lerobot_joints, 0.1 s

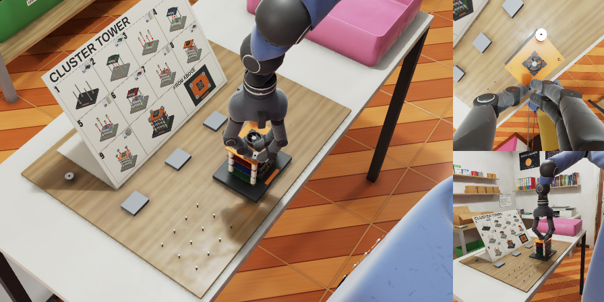R joints 128 22 -111 134 -61 20 -41, 506 -12 147, 0 2 -100, -47 -88 -2, 4, tips 0 -14 177, 15 12 178, -15 13 178. Torso joints 554. Camera -79 463 1088, 51 -35 -78, -57 -82 0
{"j1.pos": 127.6, "j2.pos": 22.3, "j3.pos": -111.0, "j4.pos": 134.1, "j5.pos": -61.1, "j6.pos": 20.3, "j7.pos": -41.2, "grip.pos": 2, "thumb_x.pos": 0.0, "thumb_y.pos": -13.6, "thumb_z.pos": 176.6, "index_x.pos": 15.2, "index_y.pos": 12.2, "index_z.pos": 178.1, "middle_x.pos": -15.2, "middle_y.pos": 13.0, "middle_z.pos": 177.9, "t1.pos": 554.3}

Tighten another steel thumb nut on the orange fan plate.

{"j1.pos": 128.3, "j2.pos": 22.2, "j3.pos": -111.7, "j4.pos": 134.0, "j5.pos": -60.1, "j6.pos": 21.0, "j7.pos": -64.7, "grip.pos": 3, "thumb_x.pos": 0.0, "thumb_y.pos": -13.8, "thumb_z.pos": 176.7, "index_x.pos": 15.2, "index_y.pos": 12.5, "index_z.pos": 178.5, "middle_x.pos": -15.2, "middle_y.pos": 13.6, "middle_z.pos": 178.3, "t1.pos": 554.1}
